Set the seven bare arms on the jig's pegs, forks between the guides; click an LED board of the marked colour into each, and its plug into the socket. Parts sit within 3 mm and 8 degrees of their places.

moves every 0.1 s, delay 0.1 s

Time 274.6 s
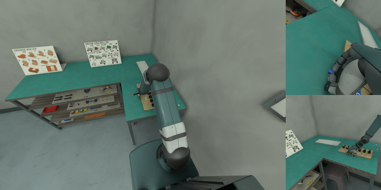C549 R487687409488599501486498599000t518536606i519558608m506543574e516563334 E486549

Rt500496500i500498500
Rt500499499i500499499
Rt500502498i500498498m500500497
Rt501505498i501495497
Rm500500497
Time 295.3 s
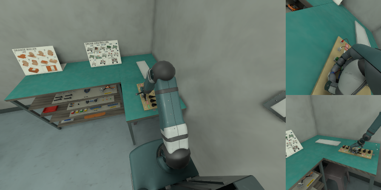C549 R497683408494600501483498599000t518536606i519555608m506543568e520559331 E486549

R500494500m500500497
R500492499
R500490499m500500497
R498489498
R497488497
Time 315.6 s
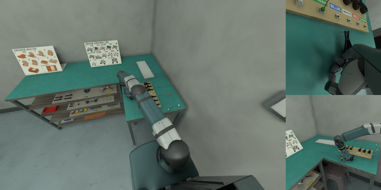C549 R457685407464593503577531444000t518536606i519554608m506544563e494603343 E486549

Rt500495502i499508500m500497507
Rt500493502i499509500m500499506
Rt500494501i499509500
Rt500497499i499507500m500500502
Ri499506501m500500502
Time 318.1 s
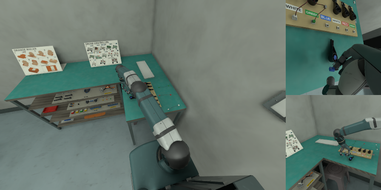C549 R457671407464593503577531444009t518529606i518564608m506543574e495595342 E486549

hold
R499501501t499494500i499506499
R497503503501499501500t498485505i498518505
R496505504t498481512i497524516
R497505503501500501500t498482516i498519515
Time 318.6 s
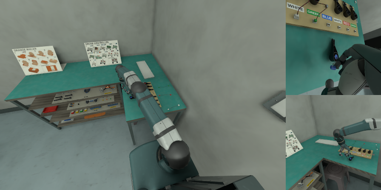C549 R456672408463593504577533445023t516520609i516575611m506543574e495597342 E486549

R497505503502500501500
R496504503
R496504503
R496504503501500501500t500498500
R497504503502500501500
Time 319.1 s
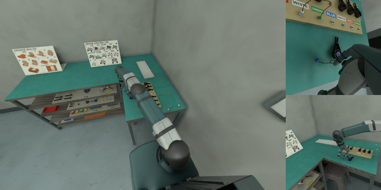C549 R454674410462592506577535446045t515506623i515590624m506543574e494601343 E486549

R497504503
R497505503501499501500
R496505503501499501500
R497504503502500501500
R497504503
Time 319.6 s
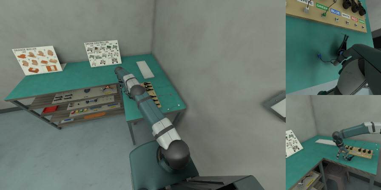C549 R452677411461592508576537447047t515504623i515590624m506543574e493604343 E486549

R497504503501500501500
R497504503501499501500
R498503502
hold
hold
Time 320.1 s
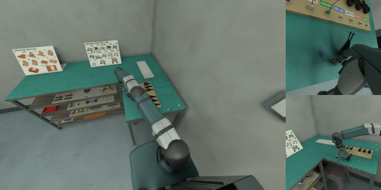C549 R451678412460591509576539449047t515504623i515590624m506543574e493607343 E486549

hold
hold
Ri501499500
hold
hold
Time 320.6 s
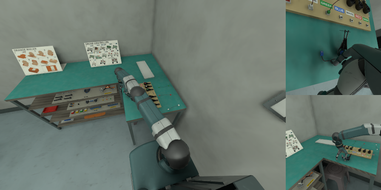C549 R451678412460591509576539449047t515504623i515589624m506543574e493607343 E486549

hold
hold
R497488500
R496476499500499500500
R501467494501495502500
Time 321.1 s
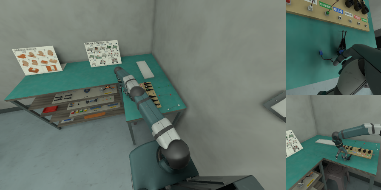C549 R450673412460591509577539449047t515504623i516589624m506543574e492605343 E486549

R509463488501492503500
R514462485500491504500
R514469486500491503500
R509481491500494502500
hold
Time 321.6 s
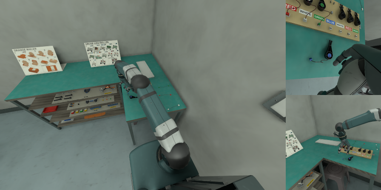C549 R455658406454589504581544460047t515504623i516589624m506543574e497581337 E486549

hold
hold
hold
B507500500
B521500500
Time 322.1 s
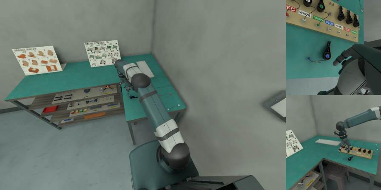C549 R455657406454589504581544461047t515504623i516589624m506543574e497578337 E486549

B537500500
B548500500
B553500500
B551500500
B543500500
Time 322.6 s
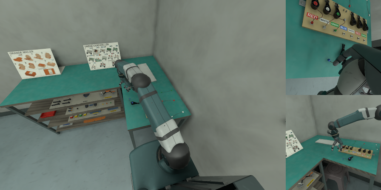C549 R455657406454589503581544461047t515504623i516589624m506543574e498578334 E486549

B528500500
B511500500
hold
hold
hold
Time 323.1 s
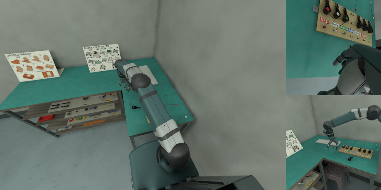C549 R455657406454589504581544461047t515504623i516589624m506543574e497578337 E486549

hold
hold
R501500498499501499500
R506505489496506496500t501506495i500491487
R513511478492512491500t501512487i500488484
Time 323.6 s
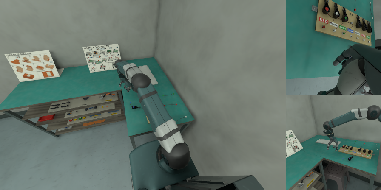C549 R456657405455589503581542459046t515504623i516588624m506543574e497578336 E486549

R519515468489517487500t501511485i501490486
R522519462487519483500t500510488i501491494
R522522462487519481500t501510494i501491498
R519524466489516482500t501509498i502488500
R512526479493510488500t502511499i501495500
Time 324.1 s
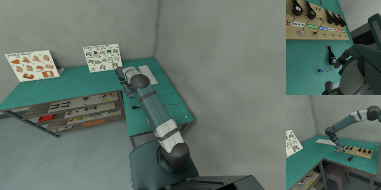C549 R468668386484598494569507428018t517523607i517568608m506543574e496580336 E486549

R506527490t501507500i501495500
R502517498t500505500i500496500
R500506500499500500500t499500500i500497499
R500500500t500504497i502490496m500500498
Rt500502500i500499500m500500501
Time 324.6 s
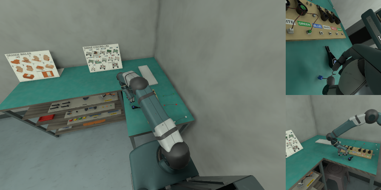C549 R470676384488599491567501425007t517530606i518561607m506543574e495584338 E486549

R500501500500500500500t501505498i501495498m500500499
R499508500501501499500t500500501i499504502m500500501
R499516500501502498500
R499519500501503498500
R499518500
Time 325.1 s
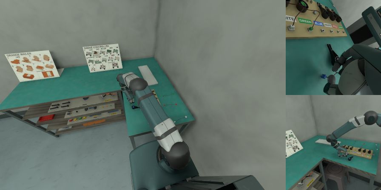C549 R469681384490599493565501424005t517532606i518561608m506543574e494588339 E486549

R500515500501501499500
R500512500
R500507500
hold
hold
